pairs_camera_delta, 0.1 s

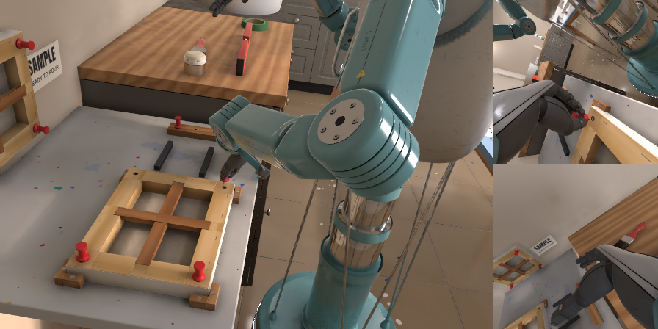R -43 -395 1026, -49 78 -39, -68 -6 73, 96, tips 15 -12 123, 21 106 124, 4 106 125. L -42 17 891, -41 65 63, -43 47 -77, 4, tips 15 -36 124, 23 -54 125, 6 -57 125. Base. Camera 579, 10 -83 -54

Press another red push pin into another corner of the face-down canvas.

R: position x=+0 y=+0 z=+0 | L: position x=-1 y=+3 z=+3 rotation rx=+0.3 ry=+1.4 rz=-2.1 grip=-4 thumb thumb_x=+1 thumb_y=-13 thumb_z=-4 index index_x=-1 index_y=+6 index_z=-2 middle middle_x=+0 middle_y=+7 middle_z=-3
